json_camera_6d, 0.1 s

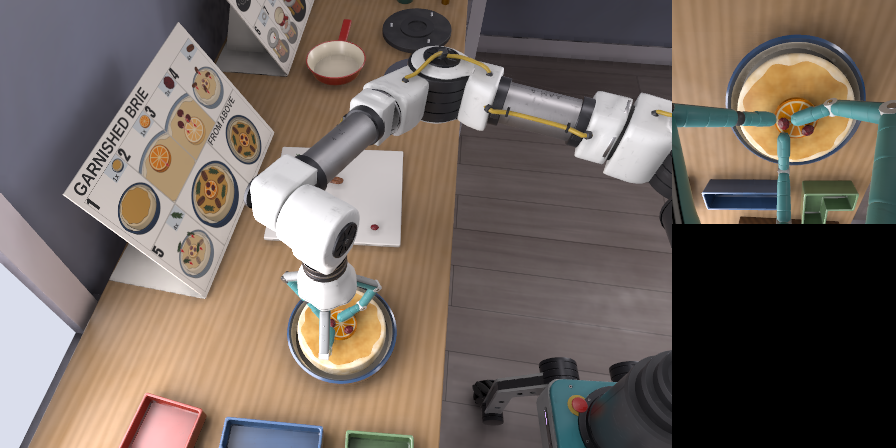R -6 172 869, 4 58 81, 81 45 -37, 20, tips 0 -16 167, 14 8 167, -14 8 167. Camera 841, -5 -58 -81
{"arm": {"position": [-0.006, 0.172, 0.869], "rotation": [0.582, -0.676, 0.452, 0.812, 0.453, -0.368], "gripper": 0.020, "thumb": [0.000, -0.016, 0.167], "index": [0.014, 0.008, 0.167], "middle": [-0.014, 0.008, 0.167]}}

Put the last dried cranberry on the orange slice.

{"arm": {"position": [-0.002, 0.154, 0.862], "rotation": [0.596, -0.668, 0.446, 0.802, 0.464, -0.377], "gripper": 0.023, "thumb": [0.000, -0.019, 0.167], "index": [0.016, 0.010, 0.167], "middle": [-0.016, 0.010, 0.167]}}
